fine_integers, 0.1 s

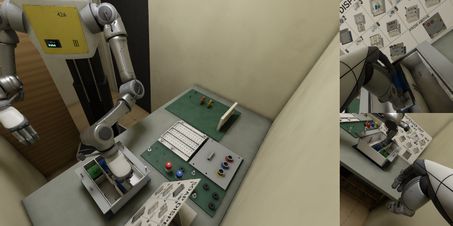R 506 -123 177, 7 6 -100, 76 64 9, 33, tips 14 26 135, 25 75 135, 6 76 135, -11 76 131. L 735 245 87, 0 0 -100, -80 -60 0, 20, tips 16 -25 122, 17 -73 123, 7 -49 67, -11 -47 60. Base. Camera 1049 342 752, -71 19 -67, 20 98 6
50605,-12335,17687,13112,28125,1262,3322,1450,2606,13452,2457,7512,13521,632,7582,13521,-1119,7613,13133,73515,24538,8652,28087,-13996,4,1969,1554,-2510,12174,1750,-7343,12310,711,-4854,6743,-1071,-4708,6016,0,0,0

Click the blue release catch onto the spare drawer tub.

50520,-12349,17727,13106,28116,1243,3328,1459,2608,13456,2462,7532,13525,630,7536,13534,-1122,7606,13136,73538,24494,8900,28114,-14030,37,466,1667,-3972,11840,2037,-5886,11744,711,-4855,6786,-1070,-4642,6028,-2,-3,0
